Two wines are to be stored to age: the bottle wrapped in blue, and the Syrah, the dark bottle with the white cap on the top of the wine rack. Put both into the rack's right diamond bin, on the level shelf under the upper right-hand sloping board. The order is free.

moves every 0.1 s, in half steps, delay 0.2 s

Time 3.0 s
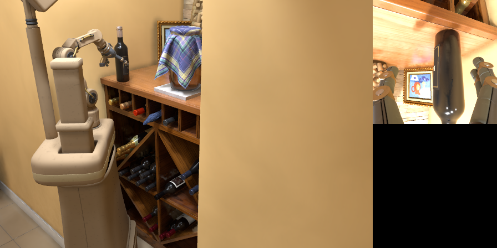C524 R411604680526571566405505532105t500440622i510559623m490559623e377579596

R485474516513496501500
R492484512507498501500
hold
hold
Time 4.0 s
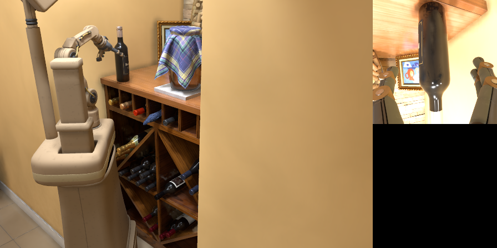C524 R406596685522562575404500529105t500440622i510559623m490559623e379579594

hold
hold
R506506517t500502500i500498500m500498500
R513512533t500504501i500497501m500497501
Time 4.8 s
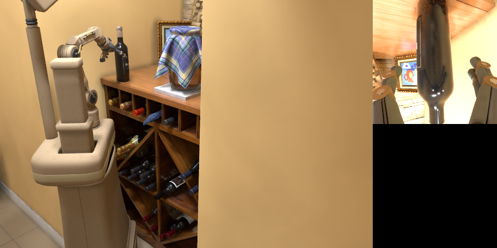C524 R409599692523562575404500529092t500447624i510554625m490554625e381577600

R516520545
R515518540t500494498
R512514535
R510512528i500501500m500501500
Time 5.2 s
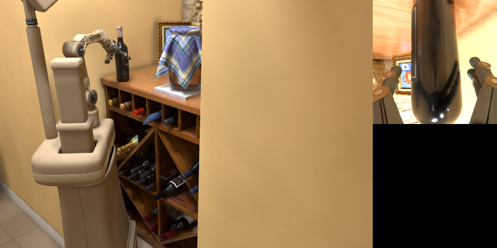C524 R412603702523562575404500529097t500443623i510555623m490555623e383575608

R508512524
R507508520
R503504511
hold
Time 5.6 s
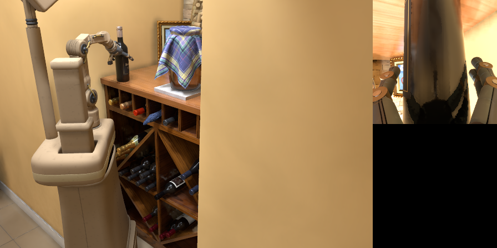C524 R414605708523561575404500529100t500442622i510557623m490557623e385574614

R503502503
Rt500504500i500497500m500497500
Rt500506500i500495500m500495500
Ri500495500m500495500
Rt500503500i500495500m500495500
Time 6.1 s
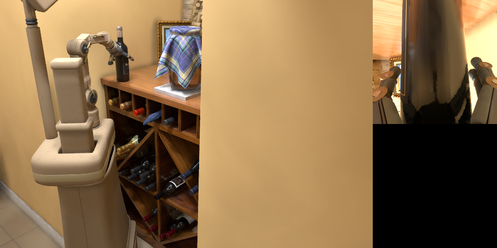C524 R414606708523561576404500529096t500444622i510555623m490555623e386574615

Rt500502500i500495500m500495500
Ri500495500m500495500
Rt500502500i500495500m500495500
Rt500503500i500495500m500495500
Rt500504500i500495500m500495500
Rt500504500i500495500m500495500
Rt500504500i500495500m500495500
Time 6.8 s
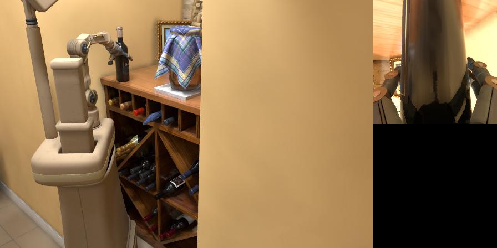C524 R414606708523561575404500529080t500451622i510545623m490545623e386574615

Rt500504500i500495500m500495500
Rt500504500i500495500m500495500
Rt500504500i500501500m500495500
Rt500504500i500501500m500495500
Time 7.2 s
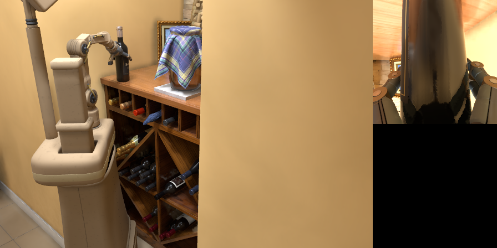C524 R414606708523561575404500529070t500455622i510541623m490540623e386574615

Rt500504500m500495500
Rt500506500i500494500m500495500
Rt500521498i500482499m500485498
Rt500535491i500471495m500474494
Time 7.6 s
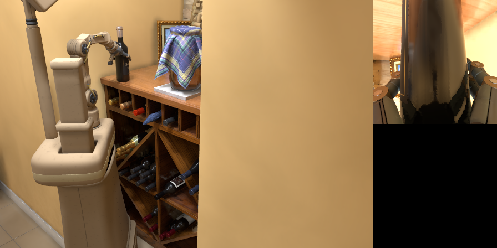C524 R414606708523561576404500529062t500460622i510540623m490534623e385574615

Rt500539488i500469493m500471492
Rt500538487i500467492m500469491
R501500501t500537488
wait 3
R500494500
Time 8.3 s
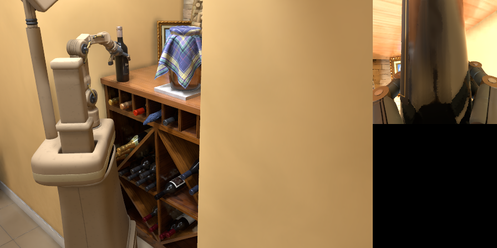C524 R414606708524561576404500529057t500464621i510538623m490532623e385574615

R500486497
R500476494
R501468487
R502456474499504504500
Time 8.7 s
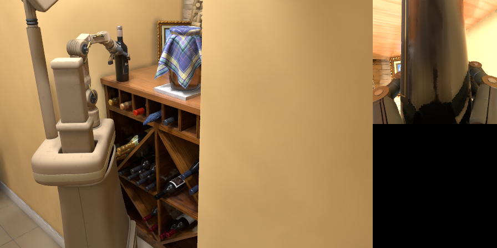C524 R414604708523561576404500529057t500464621i510538623m490532623e385574614

R505456464499508510500
R515466451501516514500
R523476439501522520500
R525486434500524524500
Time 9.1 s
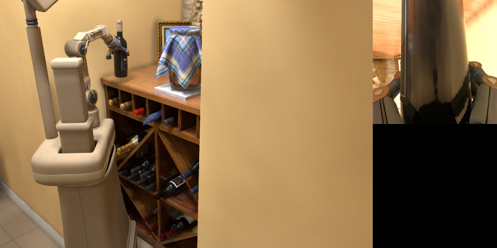C524 R415597702524562575406496534057t500464621i510538623m490532623e384574612

R525496436500526524500
R524502438500528524500
R524506441500528524500
R523510442500528524500
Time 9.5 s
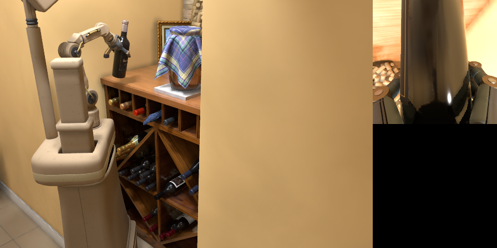C524 R420595688527565571416480550057t500464621i510538623m490532623e379576606

R523512442500528524500
R521516444500528524500
R521520447500530524500
R522522449500530521500
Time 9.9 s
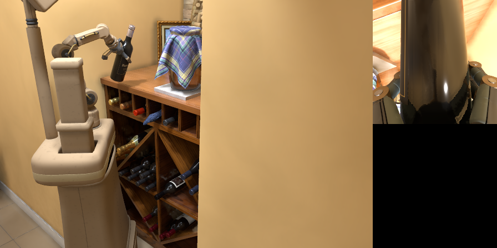C524 R425598675529569566433465566057t500463621i510538623m490531623e372577604

R522522449500530521500
R522526449501530523500
R522528449501530523500
R522530452501530523500
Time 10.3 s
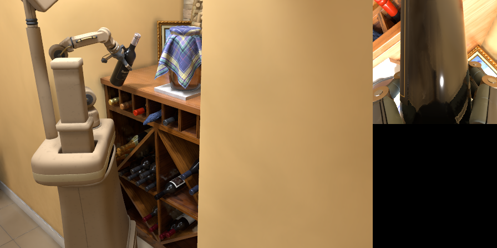C524 R429604664532573561455455577057t500463621i510537623m490531623e366579607

R522530452502530521500
R523532451502530521500
R522532452502530521500
R520534451504530520500
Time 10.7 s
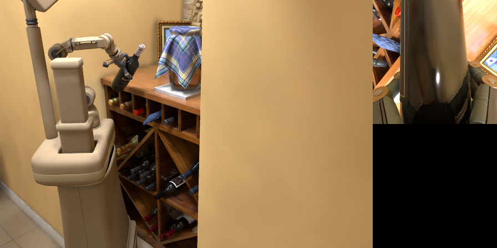C524 R434612653534576555481448583057t500463621i510537623m490531623e363579613

R522534449505530521500
R522534449505530521500
R520534448505532521500
R519534447507532520500
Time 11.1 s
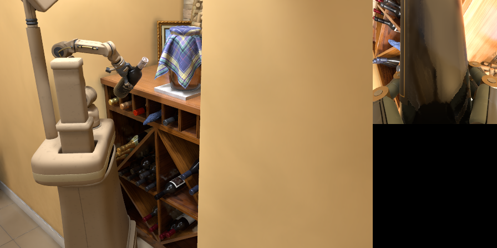C524 R439620641535579551508444582057t500463621i510537623m490531623e366578620

R516536447507530520500
R516534450508528518500
R513530453508526515500
R509526460506522514500
